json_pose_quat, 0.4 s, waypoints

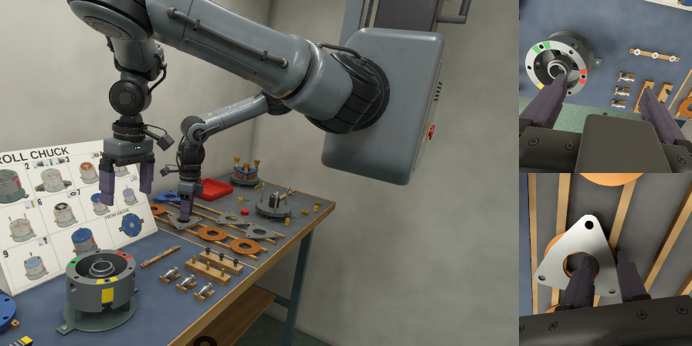R 559 -62 878, 0 0 -100, 42 -91 0, 31. L 447 293 1074, 0 0 -100, 0 -100 0, 94. Base. Camera -132 829 1376, 43 -86 -28, -87 -48 14
{"right": {"position": [0.559, -0.062, 0.878], "rotation": [0.001, -0.976, -0.216, 0.000], "gripper": 0.031}, "left": {"position": [0.447, 0.293, 1.074], "rotation": [0.000, 1.000, 0.000, 0.000], "gripper": 0.094}, "base": [0.000, 0.000, 0.000]}

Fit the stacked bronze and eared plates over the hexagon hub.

{"right": {"position": [0.561, -0.047, 0.893], "rotation": [0.001, -0.995, -0.103, 0.000]}}
